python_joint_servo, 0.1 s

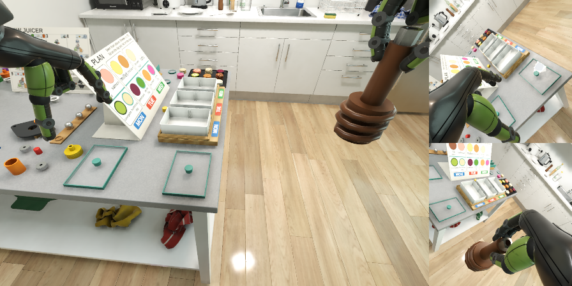R joints 119 55 -57 106 103 -105 39, 370 -219 1248, 2 6 -100, 94 35 4, 18, tips 15 28 124, 24 60 125, 6 62 125, -10 43 56, -22 42 51. L joints 102 60 -56 117 93 -97 38, 403 226 1142, 0 0 -100, -94 34 0, 96, tips 15 10 124, 24 -104 125, 6 -104 125, -10 -40 66, -22 -39 59. Torso joints 360. Base. Head 0 41. Camera 106 1 1336, 75 0 -66, 0 -100 0
right.servo_j([2.079, 0.963, -0.997, 1.845, 1.796, -1.832, 0.684])
right.gripper.move(0.018)
right.move_thumb(0.015, 0.028, 0.124)
right.move_index(0.024, 0.060, 0.125)
right.move_middle(0.006, 0.062, 0.125)
right.move_ring(-0.010, 0.043, 0.056)
right.move_little(-0.022, 0.042, 0.051)
left.servo_j([1.775, 1.054, -0.979, 2.051, 1.619, -1.697, 0.670])
left.gripper.move(0.096)
left.move_thumb(0.015, 0.010, 0.124)
left.move_index(0.024, -0.104, 0.125)
left.move_middle(0.006, -0.104, 0.125)
left.move_ring(-0.010, -0.040, 0.066)
left.move_little(-0.022, -0.039, 0.059)
torso.move(0.360)
base.move(0.000, 0.000, 0.000)
head.move(0.000, 0.722)

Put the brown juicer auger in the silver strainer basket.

right.servo_j([2.079, 0.963, -0.998, 1.842, 1.796, -1.833, 0.682])
right.gripper.move(0.003)
right.move_thumb(0.018, 0.056, 0.114)
right.move_index(0.021, 0.046, 0.120)
right.move_middle(0.006, 0.048, 0.118)
right.move_little(-0.021, 0.041, 0.052)
left.servo_j([1.775, 1.052, -0.980, 2.050, 1.618, -1.697, 0.671])
left.move_ring(-0.010, -0.040, 0.067)
left.move_little(-0.021, -0.039, 0.059)
base.move(0.001, 0.023, -0.053)
head.move(-0.002, 0.723)
